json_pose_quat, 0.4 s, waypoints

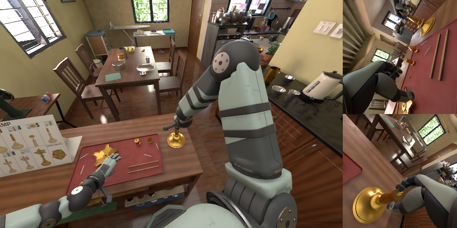R 482 -261 1000, -1 -1 -100, 93 -36 0, 39, tips 13 14 105, 20 65 106, 6 65 106, -8 34 55. L 447 112 951, 40 -10 -91, -63 69 -36, 52, tips 13 -7 105, 18 -72 105, 3 -72 105, -10 -72 102. Base. Head -27 46. Camera 126 -36 1548, 62 -32 -72, -46 -89 0
{"right": {"position": [0.482, -0.261, 1.000], "rotation": [0.001, 0.826, 0.564, -0.004], "gripper": 0.039, "thumb": [0.013, 0.014, 0.105], "index": [0.020, 0.065, 0.106], "middle": [0.006, 0.065, 0.106], "ring": [-0.008, 0.034, 0.055]}, "left": {"position": [0.447, 0.112, 0.951], "rotation": [0.172, -0.376, 0.902, -0.126], "gripper": 0.052, "thumb": [0.013, -0.007, 0.105], "index": [0.018, -0.072, 0.105], "middle": [0.003, -0.072, 0.105], "ring": [-0.010, -0.072, 0.102]}, "base": [0.000, 0.000, 0.000], "head": [-0.479, 0.799]}

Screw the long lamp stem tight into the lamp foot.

{"right": {"position": [0.483, -0.262, 1.000], "rotation": [0.004, 0.569, 0.822, -0.004], "gripper": 0.038}, "left": {"position": [0.447, 0.111, 0.951], "ring": [-0.010, -0.073, 0.102]}}
